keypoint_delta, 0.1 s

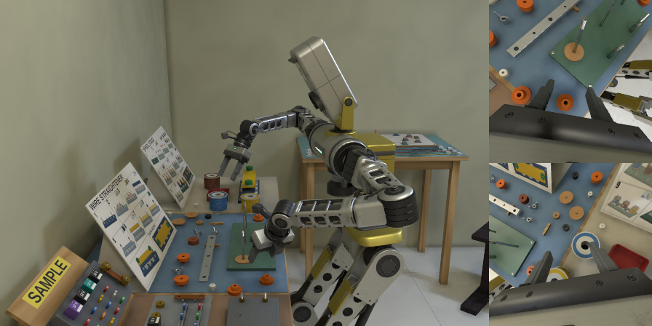R -82 586 1852, -44 82 -36, -63 0 78, 71. L 36 659 1298, -28 82 50, 88 1 48, 61. Base. Camera 733, -1 28 96, 100 2 0

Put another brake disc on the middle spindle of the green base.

R461515471499499501499499501 L512516478501500500501501500 B500500500
